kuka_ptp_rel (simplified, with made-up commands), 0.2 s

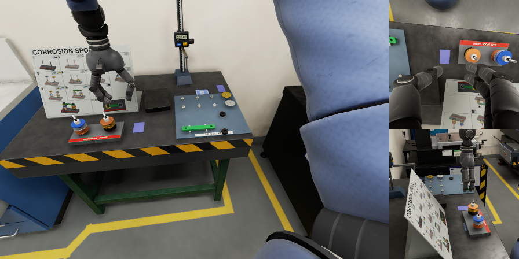R joints 126 15 -117 98 -68 31 95, 760 22 167, 1 1 -100, 25 97 1, 51, tips 0 -37 177, 15 36 178, -15 36 178. Torso joints 511. Base. Camera 132 -33 531, 67 -27 -69, -38 -93 0

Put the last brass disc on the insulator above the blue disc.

PTP_REL {A1 0.47, A2 3.62, A3 -1.73, A4 1.78, A5 0.09, A6 -0.87, A7 -2.44}
GRIP(51.1)
